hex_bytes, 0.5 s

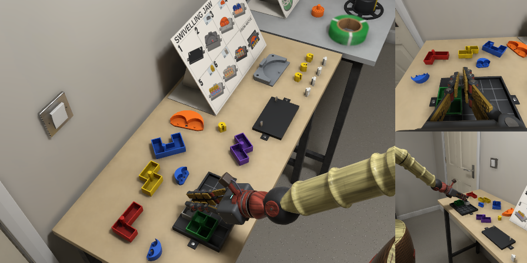R -54 948 577, -72 56 40, 48 0 88, 10. Base. Camera 1014, -4 75 65, 100 5 0

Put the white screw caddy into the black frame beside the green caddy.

7C97FD831800800800FF7800800800
